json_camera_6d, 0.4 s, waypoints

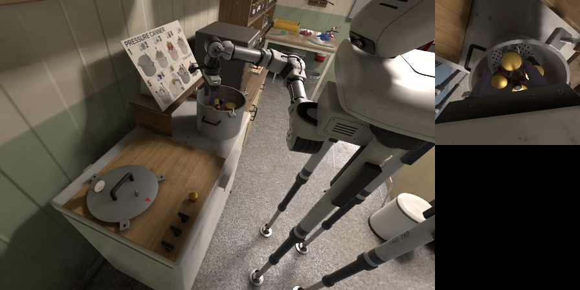R -39 -222 921, -11 71 70, -34 -69 64, 68. Base. Camera 1528, 9 -71 -69
{"arm": {"position": [-0.039, -0.222, 0.921], "rotation": [-0.932, 0.169, -0.322, -0.345, -0.688, 0.638], "gripper": 0.068}, "base": [0.000, 0.000, 0.000]}

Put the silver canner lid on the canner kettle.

{"arm": {"position": [-0.086, -0.184, 0.842], "rotation": [-0.877, 0.200, -0.437, -0.436, -0.714, 0.548], "gripper": 0.040}, "base": [0.000, 0.000, 0.000]}
